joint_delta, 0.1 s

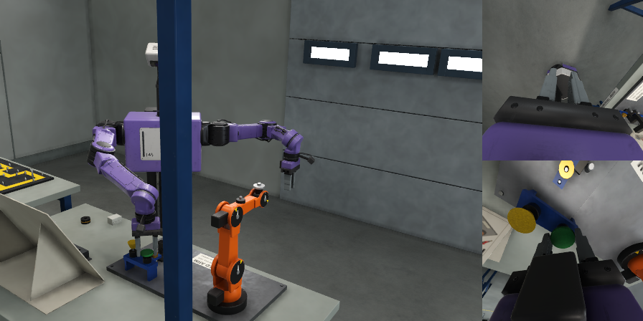R joints 89 0 72 43 -49 -93 -118, 626 -28 118, 0 0 -100, -11 99 0, 46. L joints 97 128 90 123 -50 -119 -90, 246 550 214, 0 -1 -100, 82 -57 1, 26. Torso joints 749. Base. Camera 2075 148 925, -95 10 -31, 9 100 3

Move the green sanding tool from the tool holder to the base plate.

R500502499503499502501510 B500500500
